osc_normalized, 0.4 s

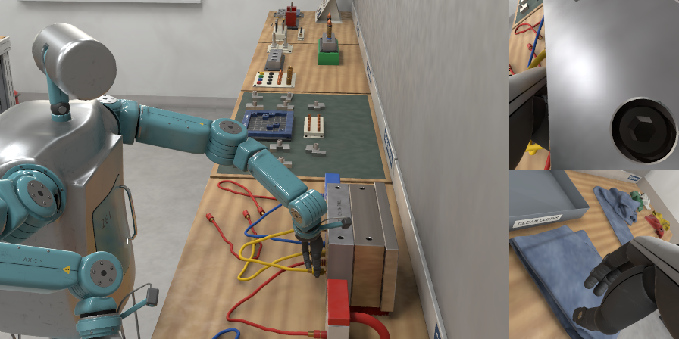R 274 -505 238, 0 0 -100, 34 -94 0, 27, tips 15 26 124, 21 68 125, 4 68 125. L 559 211 83, 15 -13 -98, 21 -97 16, 29, tips 15 -25 124, 21 -69 125, 4 -68 125. Base. Camera 539 -1259 981, -8 91 -40, 100 9 0

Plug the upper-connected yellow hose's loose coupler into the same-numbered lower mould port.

[0.000, 0.000, 0.000, 0.000, 0.000, 0.000, 0.43, 0.000, 0.000, 0.000, 0.000, 0.000, 0.000, 0.000, 0.000, 0.000, -0.090, 0.004, -0.027, -0.002, -0.032, -0.278, 0.40, 0.000, 0.000, 0.000, 0.000, 0.000, 0.000, 0.000, 0.000, 0.000, 0.000, 0.000, 0.000]
